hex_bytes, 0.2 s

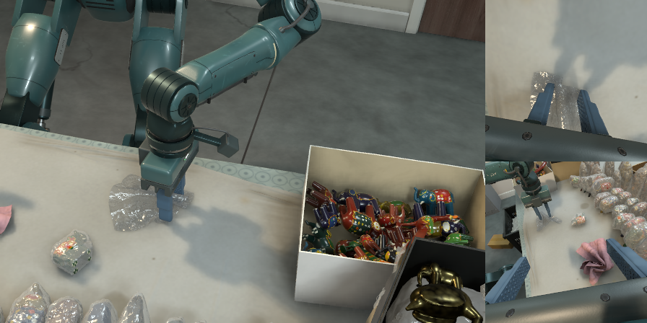R -430 497 727, 79 50 -36, -41 -1 -91, 110. L -69 684 674, 0 100 0, -31 0 -95, 34. Camera 699, 4 66 75, 100 -6 0

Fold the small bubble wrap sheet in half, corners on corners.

8008008008008008000007FF8017C97F97FC7FFC71
